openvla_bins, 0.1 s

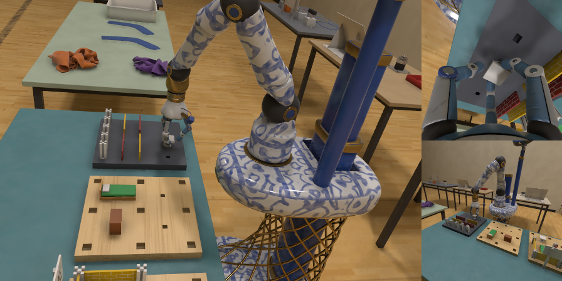R -137 -10 1259, -14 85 51, -98 -4 -21, 38, tips 0 -25 144, 26 12 146, -25 12 146. Base. Camera 692, 15 -85 -51

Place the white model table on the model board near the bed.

129 124 125 128 128 128 42 128 128 128 128 128 128 128 128 128 128 128 128
